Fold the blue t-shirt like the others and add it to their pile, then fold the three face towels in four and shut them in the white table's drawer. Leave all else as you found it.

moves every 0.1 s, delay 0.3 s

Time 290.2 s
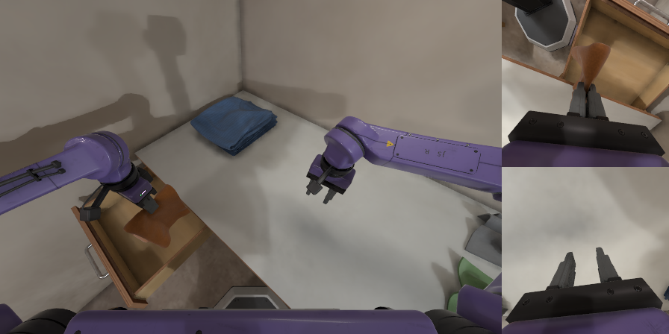C551 R548617319499600500417500556041e621556277 L431618309503600499414503550008e367565253 E500552

L500528499
L500533500
L500536500
L500537500
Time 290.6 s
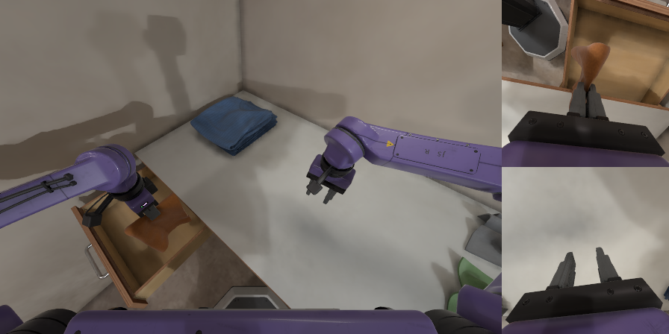C551 R548618319499600500417500556041e621556277 L430625308500600500424501565008e367567252 E500552

L498536501
L494533505500500499500
L489531510499500498500
L484528514498500497500
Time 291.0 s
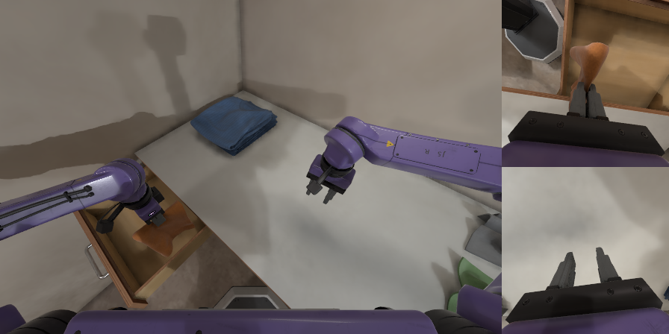C551 R548618319499600500417500556041e621556277 L430637307500600499425501566008e367568254 E500552

L481525517497501496500
L479522519496501495500
L478520519495501494500
L477519520495500494500
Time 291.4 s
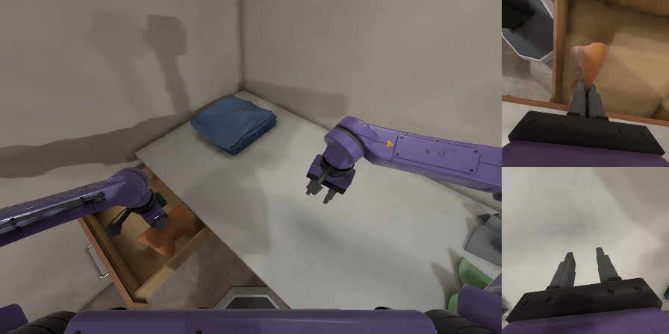C551 R548617319499600500417499556041e621556277 L427648310502600498425503566008e368569256 E500552

L477518520495500494500e502504510
L477518521495500494500
L477519520494500493500
L478520520494500493500
